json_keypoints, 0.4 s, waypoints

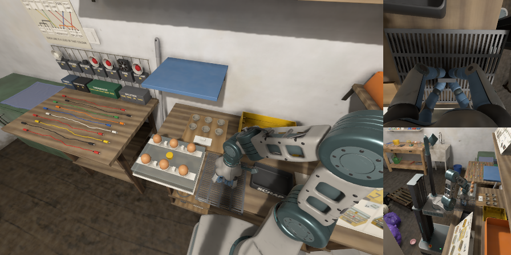R 334 133 875, 0 0 -100, -71 70 0, 18, tips 0 -19 155, 18 0 155, 0 18 155, -18 0 155. Base. Head 18 48. Camera 15 187 1547, 64 21 -74, 31 -95 0
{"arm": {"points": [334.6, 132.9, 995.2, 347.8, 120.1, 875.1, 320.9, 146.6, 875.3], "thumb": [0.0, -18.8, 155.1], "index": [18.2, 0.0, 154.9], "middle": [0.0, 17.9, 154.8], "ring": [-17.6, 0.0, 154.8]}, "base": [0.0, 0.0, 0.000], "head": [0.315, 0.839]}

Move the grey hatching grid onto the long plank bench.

{"arm": {"points": [334.9, 132.0, 995.1, 350.8, 116.7, 875.0, 318.6, 148.3, 875.2], "thumb": [0.0, -22.5, 155.4], "index": [21.7, 0.0, 155.3], "middle": [0.0, 21.7, 155.1], "ring": [-21.3, 0.0, 155.1]}, "base": [0.2, 0.0, 0.000], "head": [0.312, 0.838]}
